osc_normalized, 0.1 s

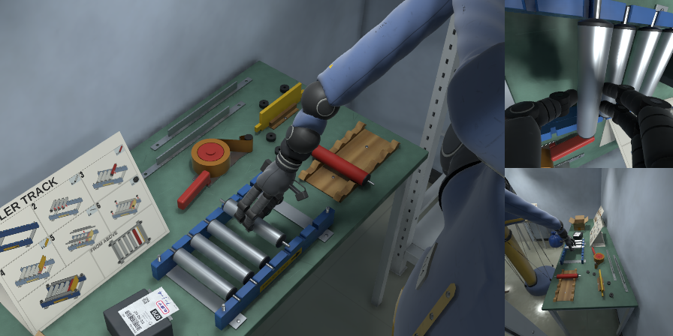R 502 -526 93, 38 25 -89, 44 80 41, 31, tips 0 -26 175, 15 27 178, -15 27 177. Base. Camera 281 602 1460, 14 -68 -72, -98 -20 1

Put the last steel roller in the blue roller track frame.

[-0.001, -0.002, -0.029, 0.000, 0.000, 0.000, 0.79, 0.000, 0.000, 0.000, 0.000, 0.000, 0.000, 0.000, 0.000, 0.000, 0.000, 0.000, 0.000]
